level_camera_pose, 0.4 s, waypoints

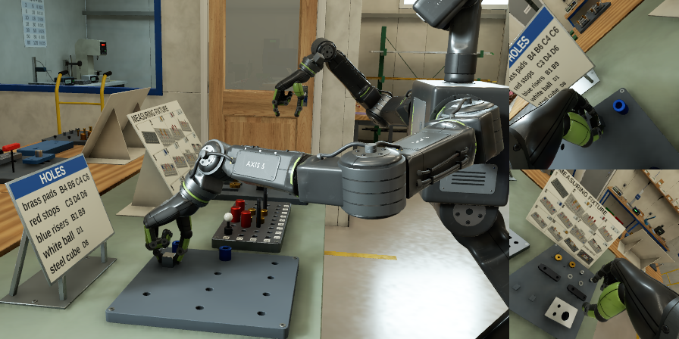R 105 177 1578, 0 100 0, -100 0 6, 28, tips 15 17 124, 15 76 125, 6 44 75, -10 40 66, -21 39 60. L -158 381 901, 0 100 -1, 99 -1 -14, 8, tips 15 -30 124, 16 -61 125, 6 -44 72, -10 -40 63, -21 -39 57. Base. Camera 399, 0 22 97, 100 -2 0
R526544645500600500400500506028t500500500i500500500m500500500r500500500l500500500 L461595475500600499599499486008t500500500i500500500m500500500r500500500l500500500 B500500500

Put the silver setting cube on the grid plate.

R526544645500600500400500506029t499500500r500500499 L461594475500600499599500486000t502482495i502516494m500500496r500500497l501499498
